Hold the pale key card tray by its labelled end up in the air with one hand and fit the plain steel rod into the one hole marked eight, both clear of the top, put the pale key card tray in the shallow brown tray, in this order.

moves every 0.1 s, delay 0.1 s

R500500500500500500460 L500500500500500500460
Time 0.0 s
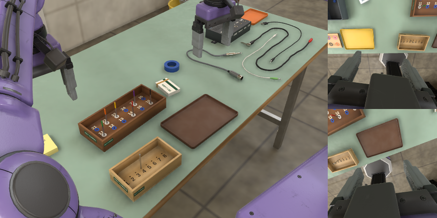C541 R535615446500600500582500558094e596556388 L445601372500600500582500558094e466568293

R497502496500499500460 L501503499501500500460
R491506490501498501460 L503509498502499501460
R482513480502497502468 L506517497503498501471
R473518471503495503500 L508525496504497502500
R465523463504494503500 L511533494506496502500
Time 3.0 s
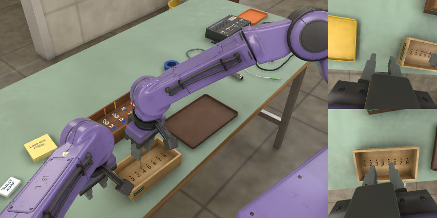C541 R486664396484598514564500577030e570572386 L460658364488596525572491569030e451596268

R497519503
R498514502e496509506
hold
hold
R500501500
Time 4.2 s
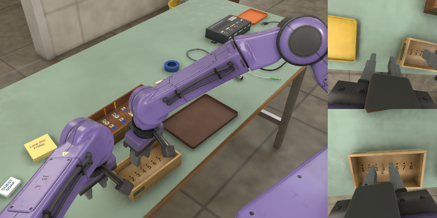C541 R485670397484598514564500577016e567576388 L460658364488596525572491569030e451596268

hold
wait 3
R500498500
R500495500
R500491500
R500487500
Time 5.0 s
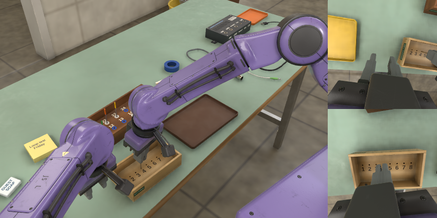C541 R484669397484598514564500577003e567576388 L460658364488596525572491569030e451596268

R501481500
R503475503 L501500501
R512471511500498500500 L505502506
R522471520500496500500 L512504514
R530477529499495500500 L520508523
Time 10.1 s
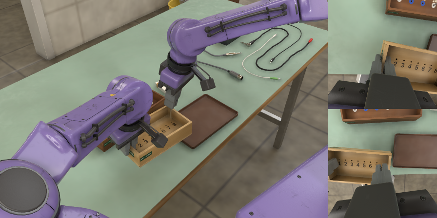C541 R506640418483598512558500582003e595563399 L478654391489596525574492567010e457580300

R502507498
hold
hold
hold
R500500499
R500501499
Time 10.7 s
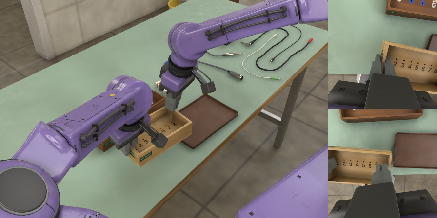C541 R506642417483598512558500582003e595563399 L478654391489596525574492567010e457580300

R500502499
R500503500
R501504500
R501504500
R501505500
R500506500
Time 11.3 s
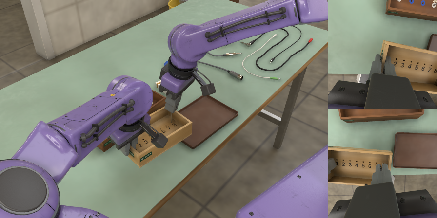C541 R506643417483598512558500582003e595563399 L478654391489596524574492567010e457580301

R500506499
R500505499
R500504499
hold
hold
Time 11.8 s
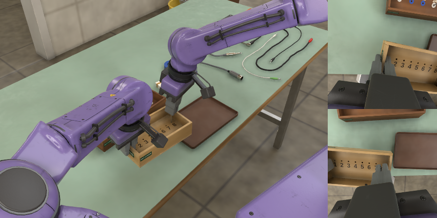C541 R506645417483598512558500582003e594564399 L478654391489596525574492567010e457580300

hold
R500500500500500501527
hold
hold
R500499500500500500500 L500499500501500499500
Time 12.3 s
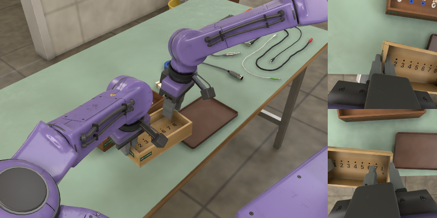C541 R506646417483598512558500582030e594564399 L478654391489596525574492567010e457580300

R500498500
R500491499e503500502
R500481499
R502467500
R506457503 L502499500
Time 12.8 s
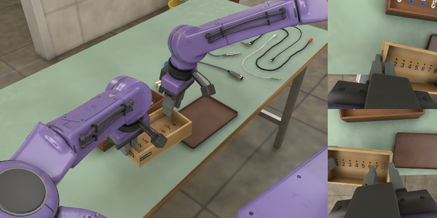C541 R506642417483598512558500582030e595564399 L478654391489596525574491567010e457580300

R519459511 L506499505
R535469519 L511500512500499500500
R549483527e547496510 L519500523
R556492532e552500513 L527501533
R559498534e554504513 L535501542501499499500
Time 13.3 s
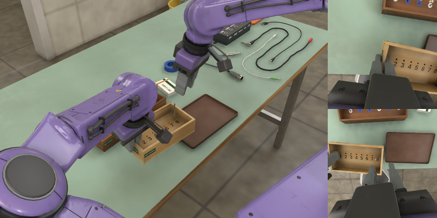C541 R517629423482598512558500582030e606560399 L481654395489596524573492567010e459579304

R559499533e554506511 L539502547501498499500
R559499532e553509509 L542503549e531502555
R560499532e553512507 L543503551501498500500e534505555
R560500533e551515505 L544506551501498500500e536510553
R560500533e552522508 L543510550501498500500e538515551
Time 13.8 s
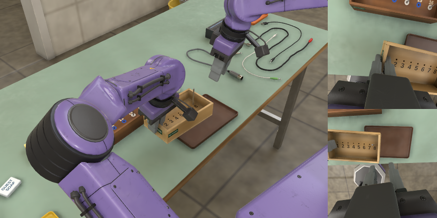C541 R541629436482598512558501582030e628563403 L497656414488596523572492569010e470578325

R560500533e553534514 L539517546e536520547
R559500533e554546518 L535522542e533524541
R559501533e551554519 L528527534e527525533
R559501533e546557516 L522528526e521523526
R556501531e538554512 L514525517e514519518
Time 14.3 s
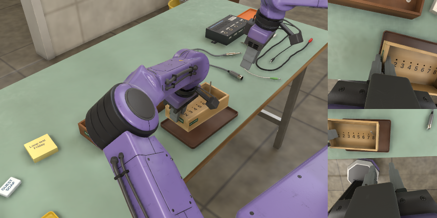C541 R565628449482598512557501582030e650577408 L512664431487596523570493571010e485586344

R551500529e530548507 L509520511e508515513
R542500524e521539505 L504513506
R533499519e514529503
R521500511 L500501501501500499500
hold
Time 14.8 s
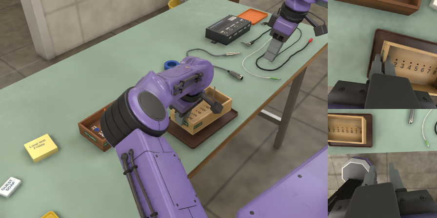C541 R583628459482598512557501582030e662596411 L515671435487596524571492570010e489592349

L500499499
R501500500
hold
hold
L500504500501499499500
L500509500
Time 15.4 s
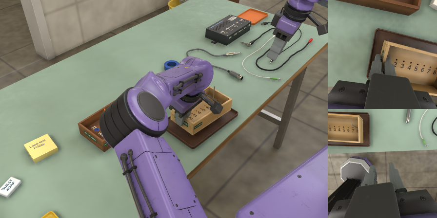C541 R585629460483598512558500582030e663598411 L515671435487596524571492570010e489592349

L500513500501498500500
L500513500501498500500
L500512500
L500510500501499499500
L500507499501499499500
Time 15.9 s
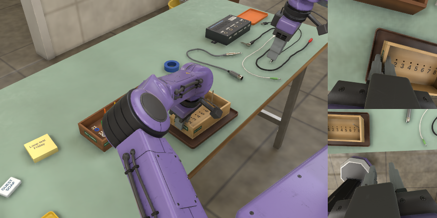C541 R585629460483598512558500582030e663598411 L515676435487596524569492572010e489593350

L500505500
hold
L500501500
hold
hold
L500501499
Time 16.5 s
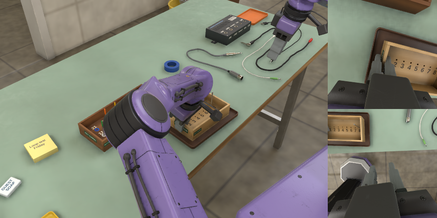C541 R585629460483598512558500582030e663598411 L515678435487596525568491572010e490594350

hold
hold
L500502500500499500520
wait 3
L500498500
L500491500
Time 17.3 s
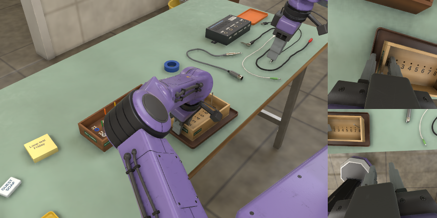C541 R585629460483598512558500582030e663598411 L515678435486596524568491573030e490594351

L500482500
L500469499e497487493
L500458498e497483490
L501449493e495477486
L502444487e495471481
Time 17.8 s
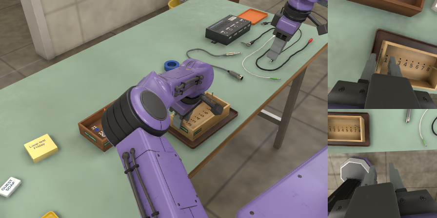C541 R585629460483598512558500582030e663598411 L515670435487596525568491573030e489590349

L502446480e494469478
L502453476e494471476
L502463477e494476479
L502472481e495482483
L502483488
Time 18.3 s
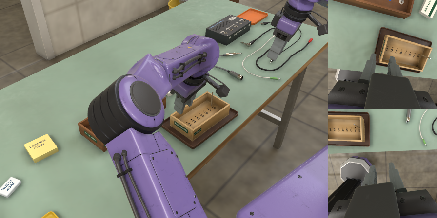C541 R585629460483598512558500582030e663598411 L515650428486596525568490573030e487579340

hold
hold
hold
hold
hold
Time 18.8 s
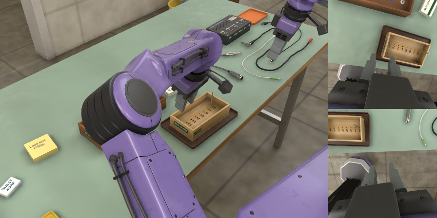C541 R585629460483598512558500582030e663598411 L516646425487596525568491573030e486576338

hold
hold
hold
hold
hold
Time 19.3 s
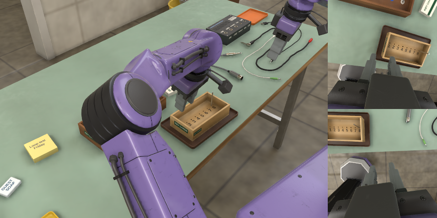C541 R585629460483598512558500582030e663598411 L516646425487596524568491573030e486576338

done
